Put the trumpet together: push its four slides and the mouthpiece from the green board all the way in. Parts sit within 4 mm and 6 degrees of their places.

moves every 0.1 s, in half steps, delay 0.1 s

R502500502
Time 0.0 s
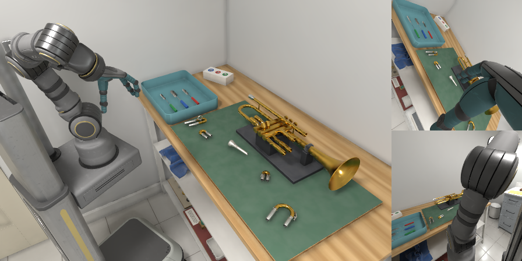C537 R443591410501600500564500577081t513490603i518589604m503590605e377571440

B500496497
B500487489
B500475479
B500462469
B500451460
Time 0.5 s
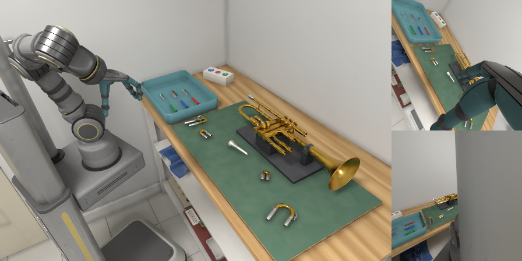C537 R448591401501600500568500573081t513490603i518589604m503590605e384571435

B500444453
B499439449
B499436447
B499435447
B499438449
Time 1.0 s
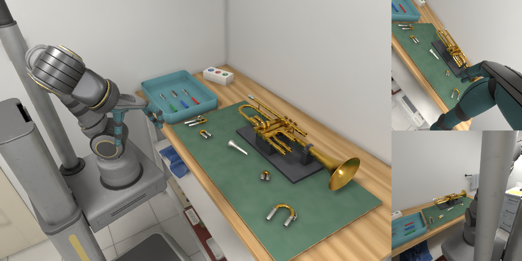C537 R462591371501600500579500561081t513490603i518589604m503590605e402571418

B499444454
B500453461
B500463469
B500475479
B500488489
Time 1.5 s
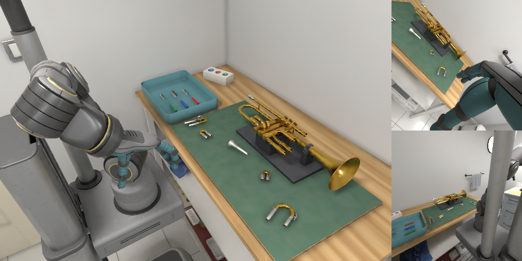C537 R470591342500600500588500548081t513490603i518589604m503590605e419571396

hold
hold
hold
hold
hold
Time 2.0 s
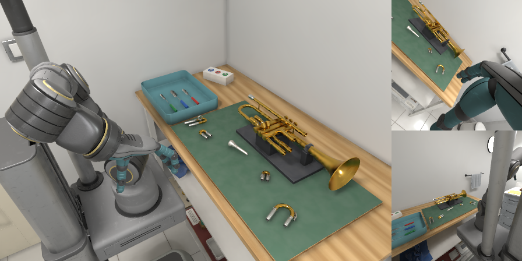C537 R470591341501600500588500547081t513490603i518589604m503590605e420571394

hold
R502498500
R502486500e500486500
R504468501e500470500
R504450501e500454500
R504442501e502446500
R502442500e500444500
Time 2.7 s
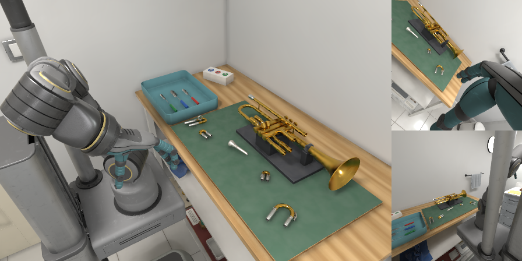C537 R470586341501600500588500547081t513490603i518589604m503590605e420565394

R502450500e498446502
hold
hold
hold
hold
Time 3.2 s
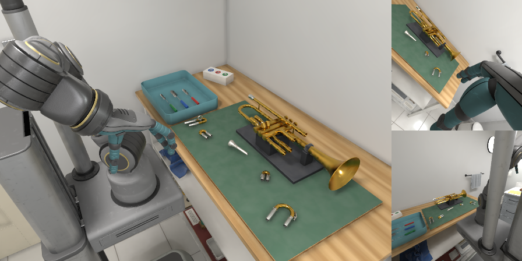C537 R470579341501600500588500547081t513490603i518589604m503590605e420558394

hold
hold
Ri501500500
Rm501500500
Ri502500500m502500500
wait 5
Re509496505
Re526490514
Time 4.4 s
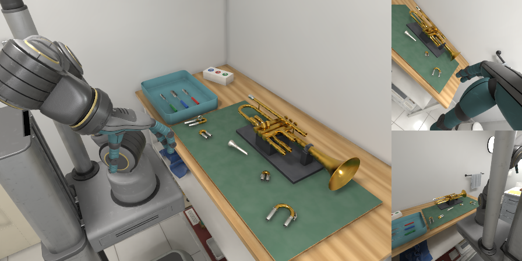C537 R470579341501600500588500547081t513490603i520589604m505590605e420558394

Re539488520
Re545488521
Re546490517
Re544490515
Re541492512
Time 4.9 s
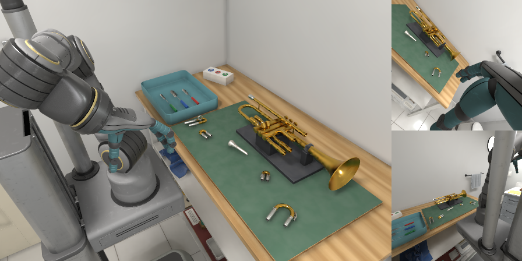C537 R470579341501600499588500547081t513490603i520589604m505590605e427556397

Re537494510
Rt500502501i500495501m500498500
R504500513500492500500t500507501i500490501m500492500
R508500529500484500500t500512501i500486501m500488500
R511510560500474500500t500512501i500489500m500488500e477504531
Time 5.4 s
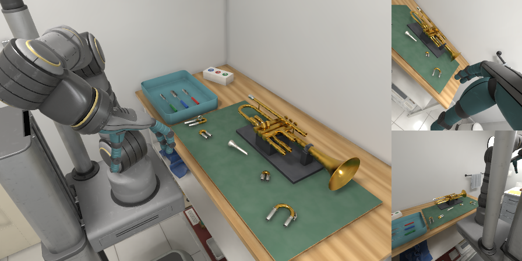C537 R470579343500600499587500550073t513495604i520579606m505582605e432555399

R516524592500468500500i500496500m500494500e458510550
R520542618502466500500t500505499i500498500m500495500
R522554637502464500500i500501500m500499500
R522562645502464500500t500501500i500495500m500494500e438534578
R522566647500466500500t500499500i500499500m500498500e455536586
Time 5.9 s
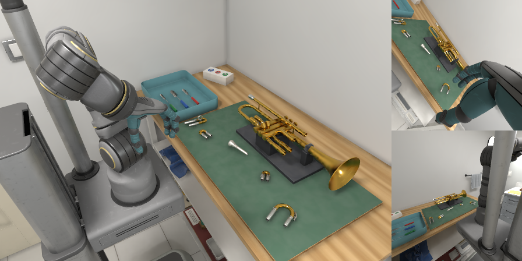C537 R474586364501600500573500568056t513505605i520573606m505574605e422559411

R524568647500466500500t500503500i500499500m500498500e466540588
R524570649500468500500t500513499i500496500m500495499e471544585
R524574647502468500500t500501500i500501500m500501500e465548574
R524574647502468500500e464550565
R524574647502468500500t500494500e467552560
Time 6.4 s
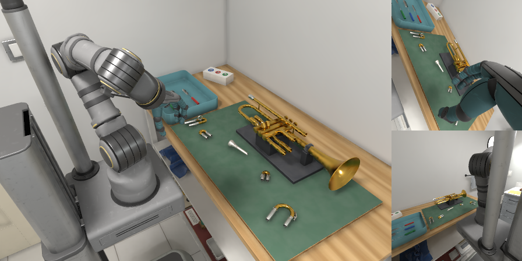C537 R477599390501600499558500581048t513510605i520571606m505571605e416565424

R524574647502468500500e471554556
R522576647502470500500e472554552
R522576647502470500500e473552542
R522576647502470500500e476546535
R522576647502470500500e481542530
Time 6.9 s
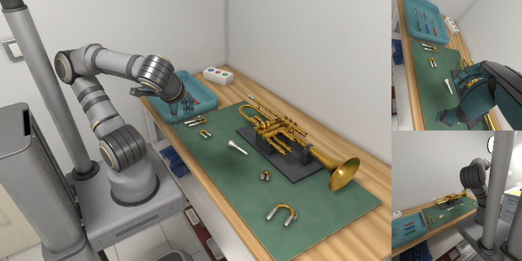C537 R482615422500600499538501593054t513506605i520572606m505573605e409578436

R522576647502470500500e488534525
R522576647502470500500e495522517
R524576647504468499500e505506509
R524576647504468499500e515494506
R522576649504468499500e527488508
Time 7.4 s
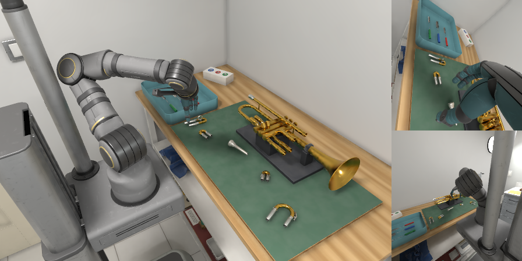C537 R486630450500600498518502598054t513506605i520573606m505573605e409581440

R522576649504468501500e540486516
R520576649504468499500e553492524
R522576649504468499500e561502536
R520576649504468499500e566518546
R520576649504468501500e569532553
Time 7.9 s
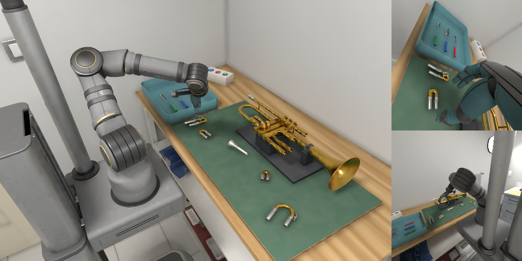C537 R490644475500600498499502600054t513506605i520573606m505573605e416580444

R520578647504466501500e572546558
R521578643504466501500e574556558
R519576630504466501500e573562552
R517570616504468501500e568564545
R512562591504470501500
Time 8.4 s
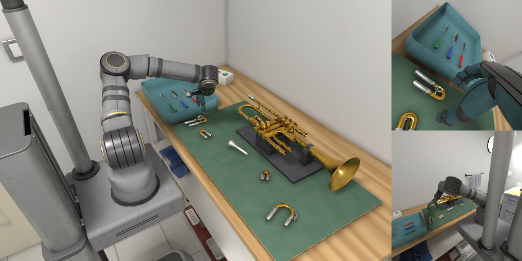C537 R494661504500600498475502597054t513506605i520573606m505573605e433592456

R510552566504474499500
R506542539504482499500
R503532521
R503522509
R501510504502498500500
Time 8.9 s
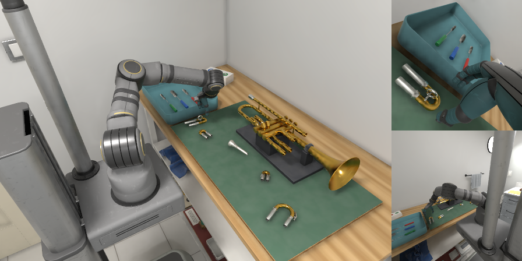C537 R495670512500600499464501593054t513506605i520573606m505573605e439598460

hold
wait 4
R503498496
hold
hold
hold
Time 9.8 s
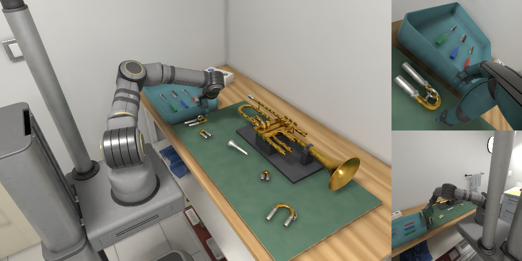C537 R495671512500600500463500593054t513506605i520573606m505573605e440599460

hold
R493508493t500504500i500496500m500495500
R485518490500502500500
R478534485t500504500i500496500m500495500
R476544484t500503500i500496500m500495500
R480548487502502500500t500504500i500495500m500495500
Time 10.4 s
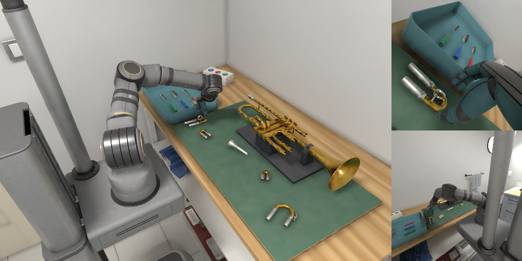C537 R493674511500600500464500593046t513510605i520568606m505568605e438599460

R487542490i500495500m500495500
R493530495t500504500i500494500m500495500
R498518498t500504500i500494500m500495500
R500508498t500504500i500494500m500495500
R500504498t500501500i500499500m500499500
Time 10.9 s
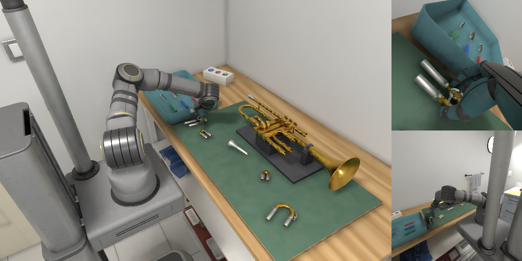C537 R491681510500600501465500594034t513514605i520561606m505560606e436601461

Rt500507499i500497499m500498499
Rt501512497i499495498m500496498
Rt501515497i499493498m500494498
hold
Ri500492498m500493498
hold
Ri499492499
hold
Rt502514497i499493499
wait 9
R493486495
